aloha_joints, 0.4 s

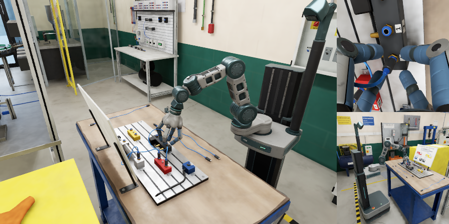R joints 12 19 13 108 -4 43 -143, 600 -241 76, 26 -10 -96, -40 90 -20, 41, tips 0 -32 157, 28 0 156, 0 28 156, -30 0 157. Torso joints 536. Base. Camera 1248 473 706, -61 -66 -43, -73 68 -1
[0.210, 0.331, 0.235, 1.878, -0.068, 0.754, -2.496, 0.25, 0.000, -0.032, 0.157, 0.028, 0.000, 0.156, 0.000, 0.028, 0.156, -0.030, 0.000, 0.157, 0.536, 0.000, 0.000, 0.000]

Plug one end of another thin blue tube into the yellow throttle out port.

[0.216, 0.329, 0.150, 1.853, -0.078, 0.863, -2.488, 0.29, 0.000, -0.033, 0.157, 0.032, 0.000, 0.157, 0.000, 0.032, 0.157, -0.032, 0.000, 0.157, 0.536, 0.000, 0.000, 0.000]
